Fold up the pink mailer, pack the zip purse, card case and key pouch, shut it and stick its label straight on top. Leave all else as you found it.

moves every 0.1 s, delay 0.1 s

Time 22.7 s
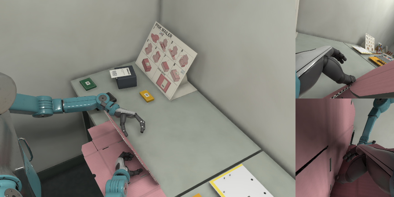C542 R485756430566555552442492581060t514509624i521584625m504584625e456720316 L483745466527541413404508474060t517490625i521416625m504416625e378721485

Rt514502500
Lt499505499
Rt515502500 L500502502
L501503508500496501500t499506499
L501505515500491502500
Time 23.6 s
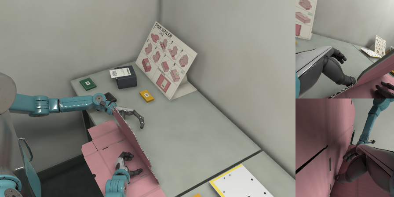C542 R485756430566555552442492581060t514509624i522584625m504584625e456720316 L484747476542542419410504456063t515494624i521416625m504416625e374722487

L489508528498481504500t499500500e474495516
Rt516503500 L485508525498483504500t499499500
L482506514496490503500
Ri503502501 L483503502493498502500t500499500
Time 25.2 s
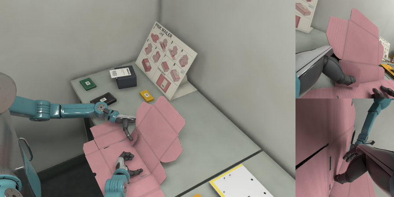C542 R485756430567554551443493582060t515509624i521584626m504584625e456721317 L488751467545537418412500452061t517492624i521416625m504416625e376724482

Ri503503499 L488497488513510491500
Rt516504499 L487497488514510491500t498499500
L487497487514510491500
Rt516505500i504502500 L488497487513510491500t499499500
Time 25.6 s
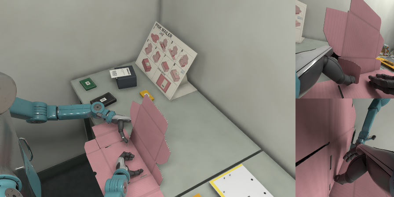C542 R486756430567554550443494582062t515508624i520585625m504584625e456721317 L482750463540546421409522466061t515491624i521416625m504416625e372727481

Rt516506500 L490501488511509493500t499499500
Ri505502501 L493505490509507495500
Rt515507500 L496511492506504498500
L497516494504502500500
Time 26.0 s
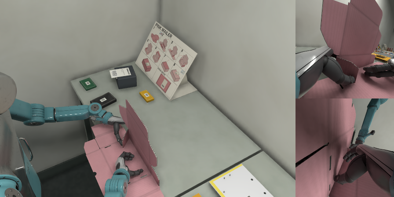C542 R485756430567554551443493582062t515507624i521584625m504584625e456721316 L477751460538551422409535478060t514491624i521416625m504416625e369729480

Rt515508500 L498519494t501500500
L498521496
Rt515508500 L498522496t496503500
L498520496t491507500
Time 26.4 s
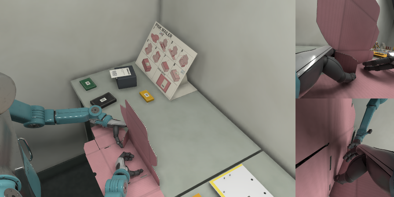C542 R485756429567554551443493582061t515508624i521584625m504584625e456721316 L477756459536551422408535480053t524484624i521415625m504416625e369730478

L498517496t489510501
Rt515509500 Lt484513501
Lt481515501
Rt514509500 Lt478517500
R497515498t514509499i505502501 Lt476518500
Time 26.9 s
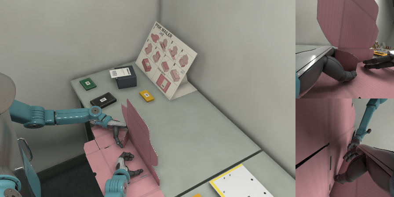C542 R485756429567554551443494582061t515508625i521585625m504584625e456721316 L476757460536552422408534480051t528482623i521415625m504416625e369730477

R495510496 Lt474520499i500501501
R492503492t514509499 Lt475522499
R488493487 Lt473522497
R486485484t510504500i502499500 Lt471523496
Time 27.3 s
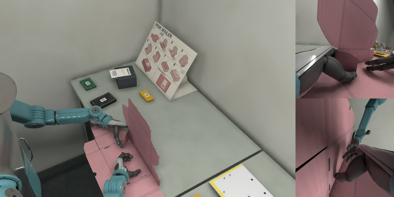C542 R483755427566556550443494582055t519515624i524586626m504584625e456720315 L477757460536551422408534480053t527484624i521416626m504416625e370730477

R476482484499502500500t505500500i498498499 Lt469524495
R465485485498504499500t492494501i496498499 Lt476516498i500498499
R455490485497506499500t489493500 Lt486506500i500500499m500501500
R450492485497507499500t490494500i498500500 Lt490497500i500505499m500504499
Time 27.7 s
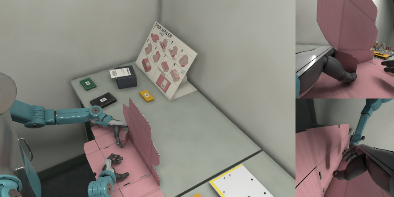C542 R471749421568557546446496584055t523514625i523584625m504584625e450723308 L477756459536551422408534479055t525485624i521415626m504416625e370730478

R449494485498507498500i499500500 Lt490492500i500510500m500506499
R451496486498507498500 Lt489499501i500506501m500503500
R456504488498505499500t499499500 Lt487498501i500508500m500506500
R462514491499503500500 Lt487503501i500506500m500504501
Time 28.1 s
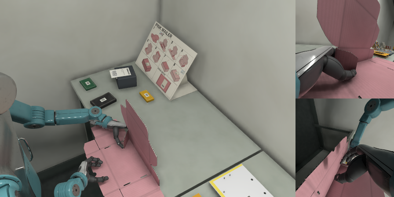C542 R449747414573557537454500589059t516510624i521584625m504584625e432733306 L476758459536552422408534480044t529478623i521418626m504421625e369730477

R474525494 Lt486504501i500505499m500503500
R485533496 Lt486506501i500504500
R494537499 Lt486507501i500503500m500499500
R500536501
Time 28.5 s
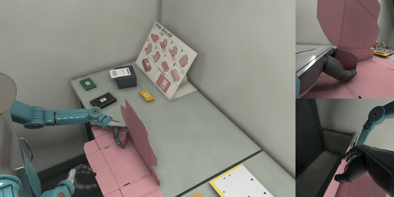C542 R440756412574557536456501590060t516510624i521584625m504584625e418735303 L476758459536552422408534480042t529478623i521418625m504424625e369730477

R509522505 Lt486508501i500502500
R516504508
R516486508
R512473506
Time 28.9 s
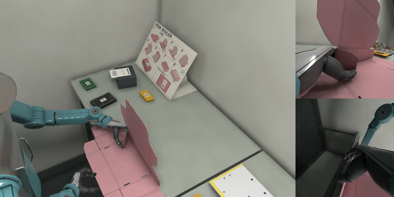C542 R443764414574557536456501590060t516510624i521584625m505584625e418736304 L476758459536551422408534480043t529479623i521418626m504423625e369730477

R515467507
R521467511500500501500 Lm500499500
R527472514498501503500m498501500 Lt486509502
R531479517497501505500
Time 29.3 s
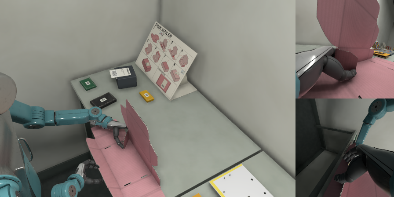C542 R449752417573559536455501589059t516510624i521584625m506583625e427735308 L476758459537551422408534480043t529478623i521418625m504423625e369730477

R532488518497501508500m497503500
R531495516496501509500m497503501
R525500512496501508500m497503501
R517503509497500507500m498503501
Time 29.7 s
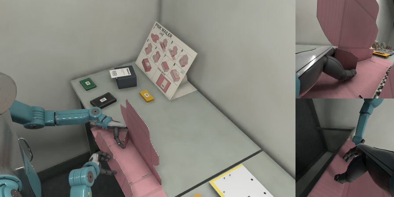C542 R459748423567567532455501589059t516509624i521584625m504583625e441732318 L477758459537551422408534479043t529477623i520417625m504422625e369730477

R509503504
hold
hold
hold
R498499492500500498500 L498512497503501499500
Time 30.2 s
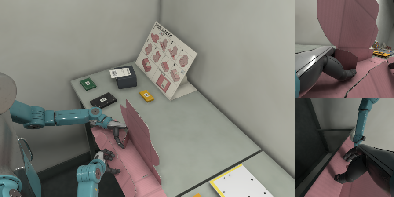C542 R463748425562572531455501589060t516509624i521584625m503585625e445731320 L476758459537551422408534479043t529477623i520417625m504422625e369730477

R492497482501499497500m500501501 L498512498503502498500
R488500471501499497500 L498512498504502497500
R488505464501499498500m501498500e485494459 L498513498505503497500
R490511460500499500500m501498500 L498513498505503496500
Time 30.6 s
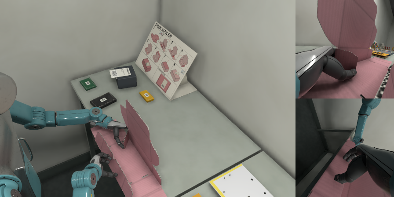C542 R460747418564569533454501589061t516509624i521584625m503587626e442730312 L477758459537551422409537481043t531477623i520417625m504422625e370731476

R495515458498500503500 L498513499504503496500
R505513457497500505500 L497513498504502498500
R516509456497500507500 L497513498504501499500
R521505456497499508500
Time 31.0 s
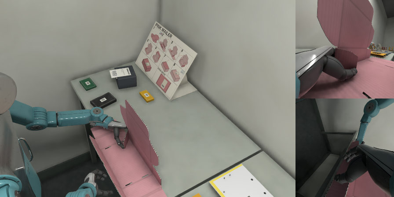C542 R457752402563571532453501588060t515509624i521584625m504585626e439721293 L477758459536551422410542485042t533477623i520417625m504422625e372730475

R523503458498499510500
R522501463500499511500
R521500467501499512500
R524499478501500510500
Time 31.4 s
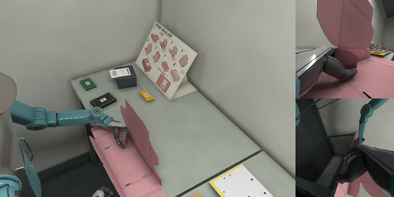C542 R465754381551580532452496587060t515509624i521584625m504585626e445698278 L477758459536551422410542486042t534477623i520417625m504422625e372730475

R527499492501500506500
R526500505498500506500
R525499511495500507500
R523494517494500510500m500500499
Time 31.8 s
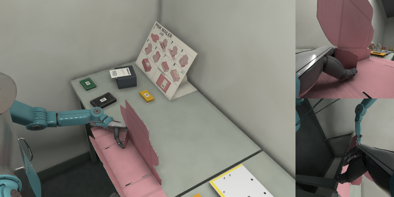C542 R475754376541585532452490587060t515509624i521584625m504585626e450689277 L477758459536551422410542486042t533477623i520417625m504422625e372730475

R521489523494502513500
R517488528496505515500
R513488531499507515500e517514530
R504492532500510513500e514511526
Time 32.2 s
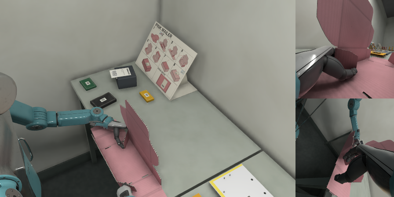C542 R483751383528592525455489589060t515509624i521584625m504584625e457698288 L477758459536551422410542486042t534477623i520417625m504422625e372730475

R494496532500512511500
R485501528498511508500
R478504522497509506500
R479506515497507504500
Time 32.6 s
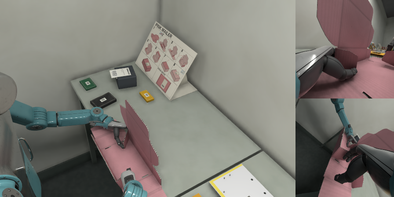C542 R483748396514597522471483594060t515509624i521584625m504584625e462703298 L477758459536551422410542486042t534477623i520417625m504422625e372730475

R484506509497505502500
R491504505498503501500i500501500
hold
hold
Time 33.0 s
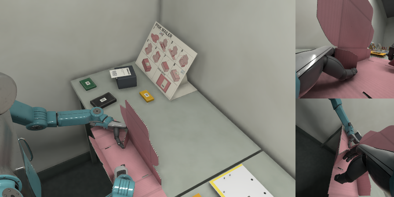C542 R474750402511598516482486597060t515509624i521584625m504585625e462706301 L477758459536551422410542486042t534477623i520417625m504422625e372730475

hold
hold
Ri500502500
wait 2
R509501494500498500500
R518501487499495500500
